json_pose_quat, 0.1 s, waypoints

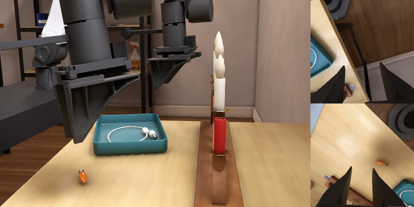R 410 -179 99, 15 -3 -99, -68 72 -13, 44. L 392 299 87, 6 2 -100, 5 100 2, 75. Camera 675 -632 257, -30 93 -23, 95 30 -1
{"right": {"position": [0.410, -0.179, 0.099], "rotation": [0.066, -0.373, 0.925, -0.043], "gripper": 0.044}, "left": {"position": [0.392, 0.299, 0.087], "rotation": [0.028, 0.027, 0.999, 0.011], "gripper": 0.075}}

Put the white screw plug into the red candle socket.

{"right": {"position": [0.416, -0.107, 0.097], "rotation": [0.074, -0.487, 0.869, -0.051], "gripper": 0.036}}
